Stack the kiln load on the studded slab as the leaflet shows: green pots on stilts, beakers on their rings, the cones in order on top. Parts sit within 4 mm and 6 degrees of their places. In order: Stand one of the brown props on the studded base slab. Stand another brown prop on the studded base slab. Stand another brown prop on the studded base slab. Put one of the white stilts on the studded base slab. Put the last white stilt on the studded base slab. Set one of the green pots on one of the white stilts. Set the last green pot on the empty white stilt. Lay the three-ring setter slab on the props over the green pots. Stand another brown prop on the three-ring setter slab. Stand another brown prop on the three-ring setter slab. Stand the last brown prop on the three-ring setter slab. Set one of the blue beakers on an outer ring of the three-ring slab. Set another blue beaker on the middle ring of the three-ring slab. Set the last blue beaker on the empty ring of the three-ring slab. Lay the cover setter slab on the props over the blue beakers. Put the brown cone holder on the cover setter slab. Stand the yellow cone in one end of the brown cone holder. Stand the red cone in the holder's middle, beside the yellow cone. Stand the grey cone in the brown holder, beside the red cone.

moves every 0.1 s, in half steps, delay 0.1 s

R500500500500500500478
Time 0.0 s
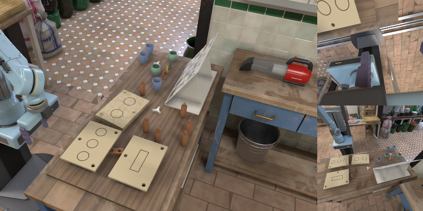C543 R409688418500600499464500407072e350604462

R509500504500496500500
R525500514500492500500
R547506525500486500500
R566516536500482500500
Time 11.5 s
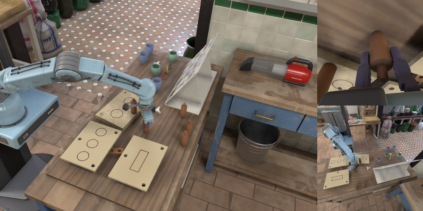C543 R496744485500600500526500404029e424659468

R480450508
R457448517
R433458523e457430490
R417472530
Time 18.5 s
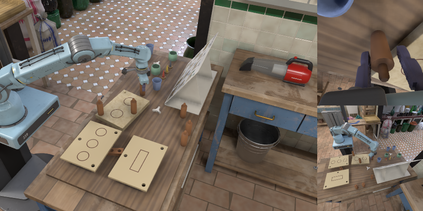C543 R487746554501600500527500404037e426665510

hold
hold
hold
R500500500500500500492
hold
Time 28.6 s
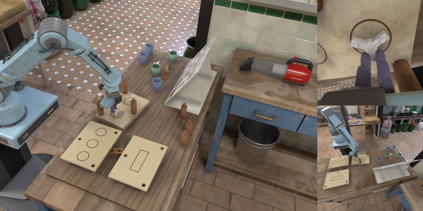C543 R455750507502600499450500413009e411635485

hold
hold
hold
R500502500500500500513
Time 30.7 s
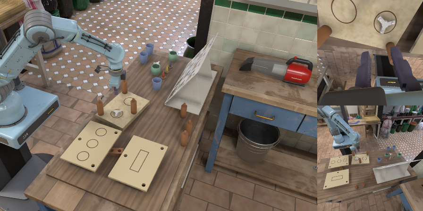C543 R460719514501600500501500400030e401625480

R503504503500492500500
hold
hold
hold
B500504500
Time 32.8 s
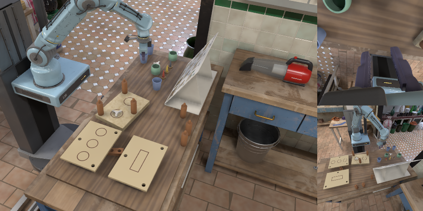C543 R490720593501600500505500400030e433626561

B500555500
B500550500
B500545501
B500538501
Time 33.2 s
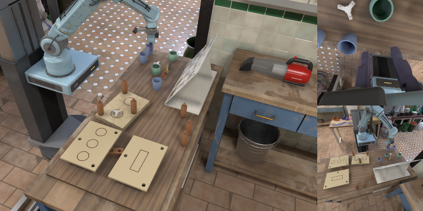C543 R499720615501600500505500400030e441626582

B500531500
B500523500
B500515500
B500507500
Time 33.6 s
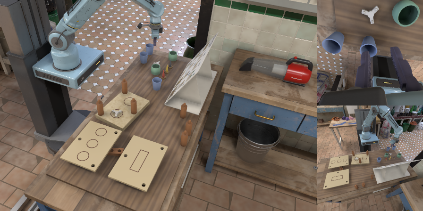C543 R503720627501600500505500400030e445626592

hold
hold
hold
hold
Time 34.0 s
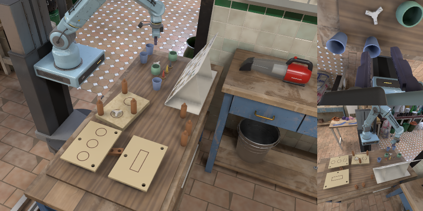C543 R504720628501600500505500400030e445626592

R500520500
R500542498
R503568497
R501584496
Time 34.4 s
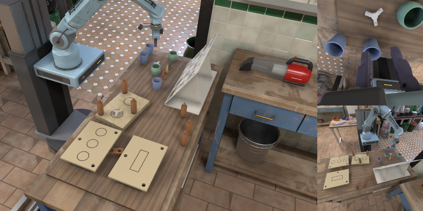C543 R504726628501600500505500400030e449629593

R501592496
R501588494498502500500
R501570496
R500548498
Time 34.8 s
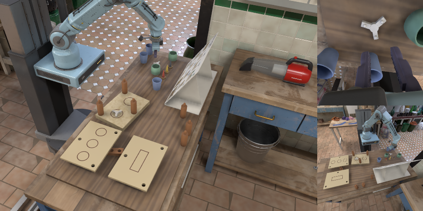C543 R504745627501600500504500400030e457638595

R500524498
hold
hold
hold
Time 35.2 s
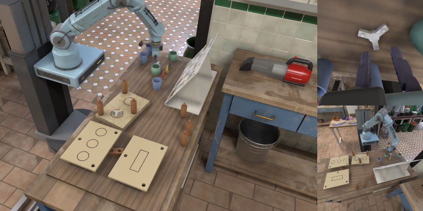C543 R504750627501600500504500400030e458640596

R499518498
R497536497500500500489
R497538495
R497528495
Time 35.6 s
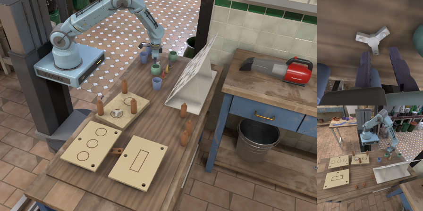C543 R504756626501600500504500400020e460643596

R499516496
hold
hold
R500500500500500500488
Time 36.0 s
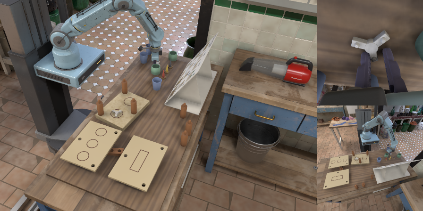C543 R504758625501600500504500400019e461644596

hold
hold
hold
hold
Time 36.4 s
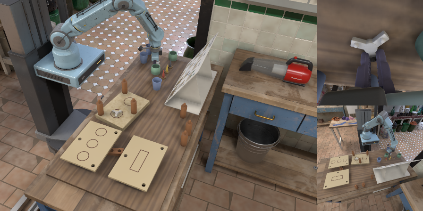C543 R504758625501600500504500400009e461644596

R500500500500500500497
hold
hold
R500480500500502500500
R502458500500504500500e483476486
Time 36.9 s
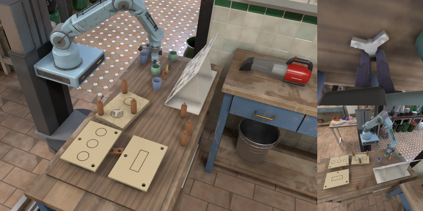C543 R504757625501600500504500400009e461644596

R500432500500508500500
R499418494500512500500
R489422469500514500500
R478440437502514500500
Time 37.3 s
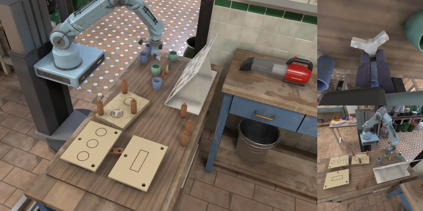C543 R504742624501600500497500400009e453634592

R472464416502514500500
R468482408500514500500
R467496404500514500500
R465502402500514500500
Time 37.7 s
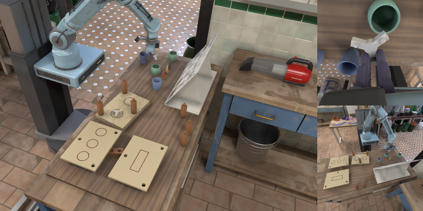C543 R497735606501600500486500401009e444626582

R466506400500514500500
R465508402500514502500
R467510404500514502500e473496447
R467510404500514500500
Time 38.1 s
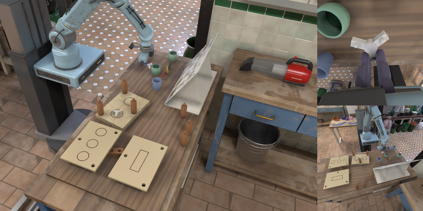C543 R489737584501600500475500403009e437624571

R465512404500514500500
R467514404498514500500
R467514404498514500500
R465514404500514500500
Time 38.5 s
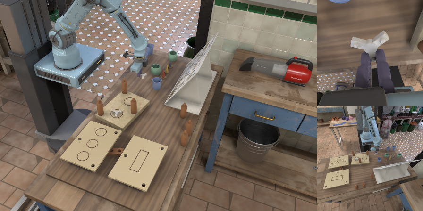C543 R482740563501600499465500406009e432625560

R465516404500514500500
R467518404500514500500
R469520411500514500500
R470522417500512500500
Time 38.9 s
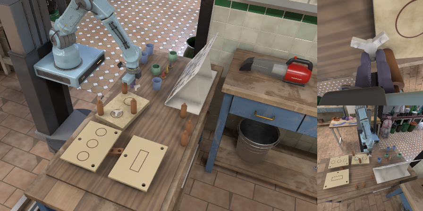C543 R475743542501600500455500411009e427628549

R479520440500510500500e487518460
R486518462498506500500e492516472
R494512482e499508487
R497504493500502500500e500502498
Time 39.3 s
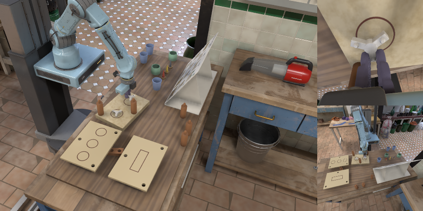C543 R470748531501600499450500413009e425631543

Re501500502
hold
R500500502
R498510501499498498500
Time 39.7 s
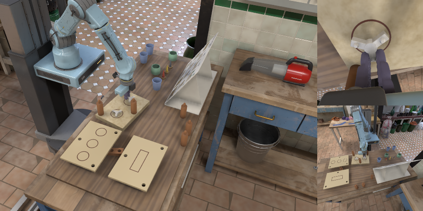C543 R470748530501600499449500414009e425631543

R498518501499498496500
R498518501
R498514500500500498500
R498510500
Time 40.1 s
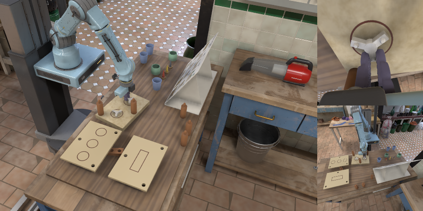C543 R470751530503600499450501413009e426632542

R498504500
hold
hold
R500500500500500500513
hold
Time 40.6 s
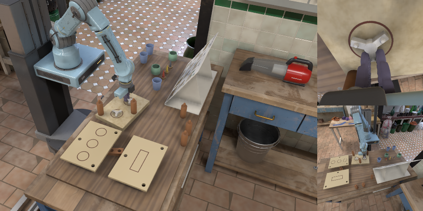C543 R470752530504600499450501413009e426632542

hold
hold
hold
hold
R503488503500500500540
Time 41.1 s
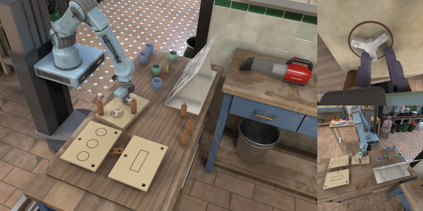C543 R470752530504600499450501413022e426632542

R506474510500500500540
R513464524500498500540
R523462540500498500540
R538472564500498500500
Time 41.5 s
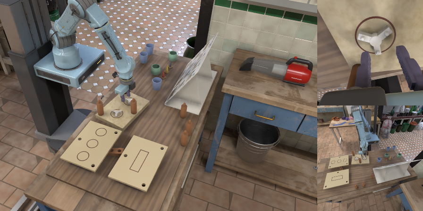C543 R472746534504600499451501413052e425628547

R546486583500496502500
R551494592500496502500
R552494592500496500500e539502546
R553494590500496500500
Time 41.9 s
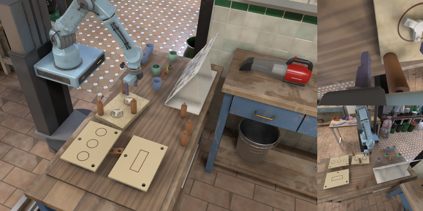C543 R482743552503600499453500412072e433627558

R551496590500496500500
R551496592502496500500
R551496590
R551498590500496502500
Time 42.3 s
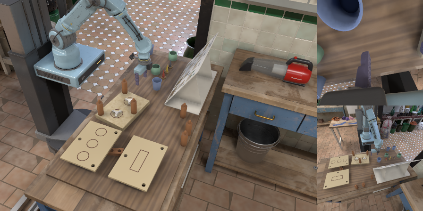C543 R493741572503600500455501411072e442629569

R551496592
R552496592500496500500
R553498590500496500500e535524543
R552498592500496500500
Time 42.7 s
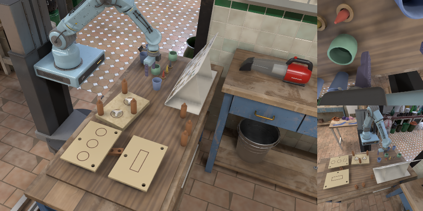C543 R505741592502600499458500409072e450633580

R551498590500496500500
R551496592500496500500
R551498590502496500500
R551500590502496500500
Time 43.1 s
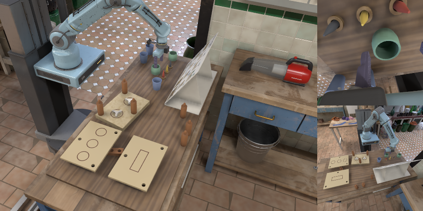C543 R516740612501600499460500408072e457639591

R552500592500496500500
R552500592
R551502590500498500500
R548506585500496500500
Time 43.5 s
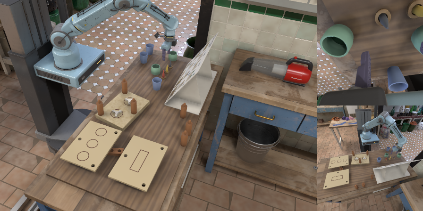C543 R528740632501600499462500407072e464650605

R543508578500496500500
R533510561
R523512540
R512508517500498498500
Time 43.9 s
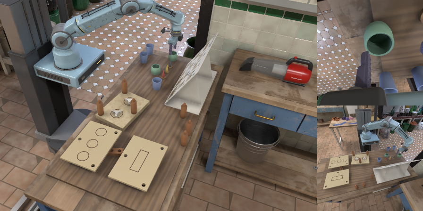C543 R536741647500600499464500407072e469661615

R503502505
hold
hold
R496518499
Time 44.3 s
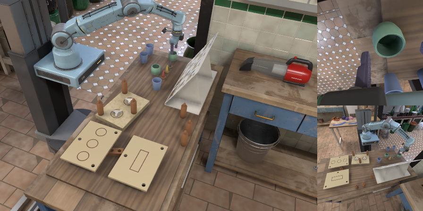C543 R537742649501600500465500406072e469661616

R494536499502502500500
R494546499e511520490
R497548497502500500491
R499538498
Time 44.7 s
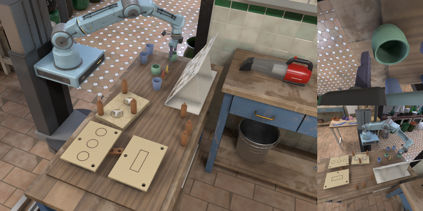C543 R536750648501600501465501407072e471665614

R499526498
R499512498
hold
hold
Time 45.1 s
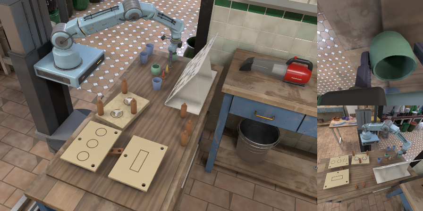C543 R536755648501600501465501406063e471667614

R500500500500500500484
hold
hold
hold
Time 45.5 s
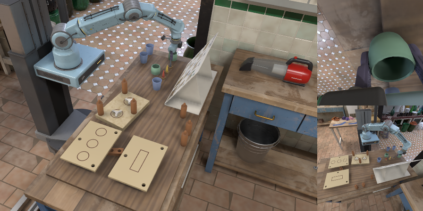C543 R536755648501600501465501406051e471667614

hold
hold
R500480500500502500495
R500456500500504500500
R500428498498506500500
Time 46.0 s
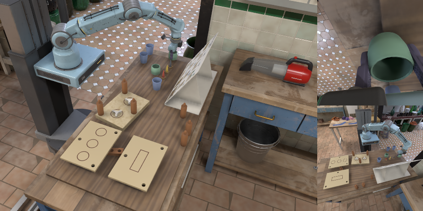C543 R536750648501600501463501407051e470664614

R496414493500510500500
R481422465500512500500
R467442431500514502500
R461466411500514502500
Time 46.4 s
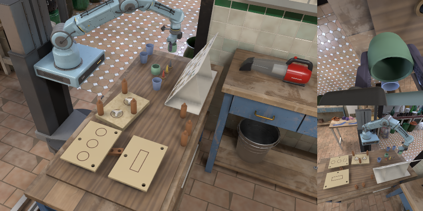C543 R532734640501600500455501411051e464650609

R456480406500512500500e466440433
R454490405500512500500
R455494403500514502500
R453498403500514502500
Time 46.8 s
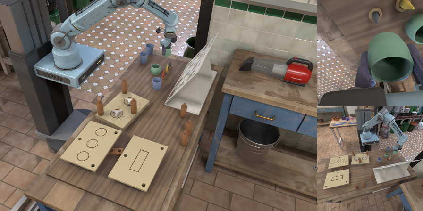C543 R522732619501600500447501415051e457638595

R453500403500512500500
R453502403500512500500
R455504403500514500500
R456504406500514500500
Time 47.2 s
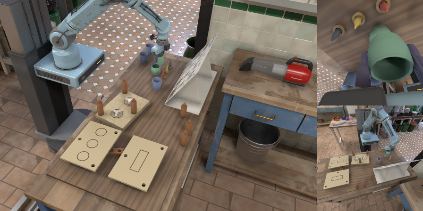C543 R512732598501600500439501421051e449631584

R453506403500514502500
R453506403500512502500e470486446
R455508403500512500500
R455508403500514500500
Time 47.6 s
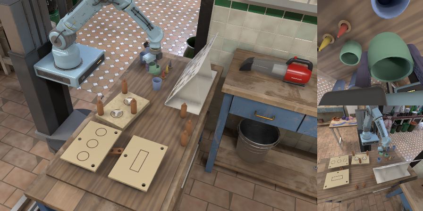C543 R501734576501600500431501428051e442628573

R454508405500514500500
R455508403500512500500
R452510405500512500500
R454510405500514502500
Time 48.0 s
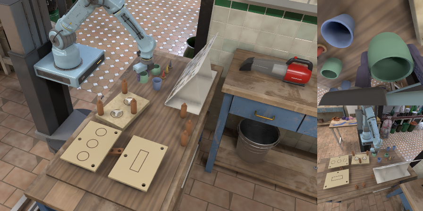C543 R491736555501600501424501435051e436626562

R454512405498514501500
R456514408498512500500
R460516417500512500500
R469516437500510500500e483512459
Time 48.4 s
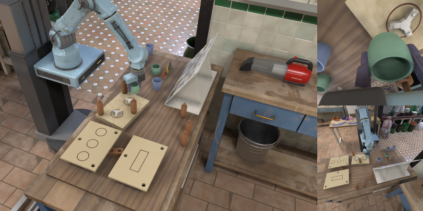C543 R482739536501600500418501443051e431628553

R481516459500506500500
R490510481
hold
hold
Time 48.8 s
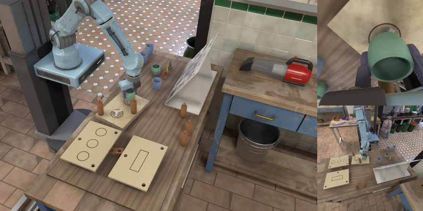C543 R479741530501600500417501445051e429629549

hold
R498508501
R496518501
R498520501
R500516502
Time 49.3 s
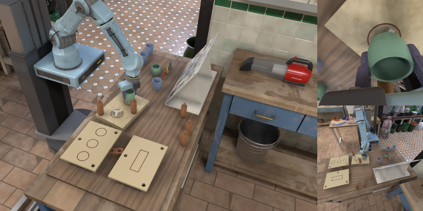C543 R478744530501600500417501445051e430631548

R500508500
R500502500
hold
hold
R500502500500500500515
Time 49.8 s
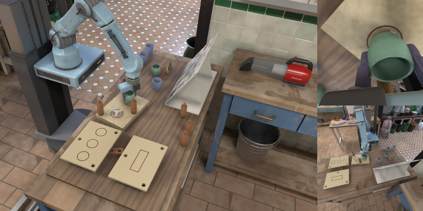C543 R478745530501600500417501445050e431631548

hold
hold
hold
hold
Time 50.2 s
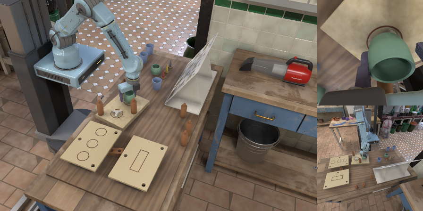C543 R478746530501600500417501445066e431631548

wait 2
R504488501500500500506
R505472503
R503450503500502500500
R507438506500506500500
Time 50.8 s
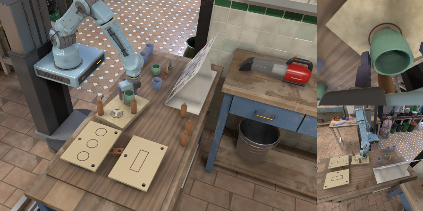C543 R479740531501600500416501445072e429628550

R528452529500514500500
R550476559500524500500
R565496575500530502500
R566504577500530500500
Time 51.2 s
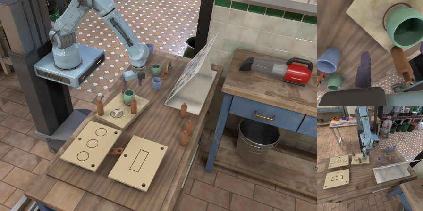C543 R488733542501600500409501459072e433626559

R566510579500530500500
R560508580500528500500e545516545
R554508584500528500500e541516546
R547510589500530500500
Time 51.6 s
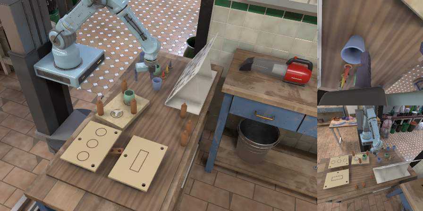C543 R502735559501600500402500481072e443629570

R542510594500530500500
R536508595500528500500
R529508597500528500500
R524508598500528500500
